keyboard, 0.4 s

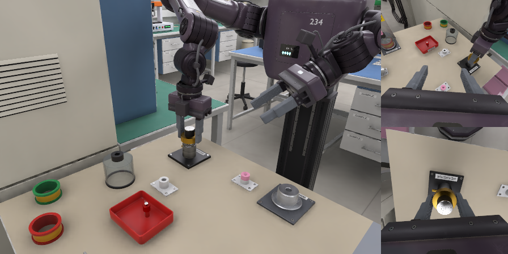R 0 366 691, 0 100 0, 84 0 -55, 47. L 157 232 561, -81 59 -5, -6 0 100, 70. Base. Camera 437, 0 44 90, 100 -1 0

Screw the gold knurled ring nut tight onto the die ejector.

R> e48 x12
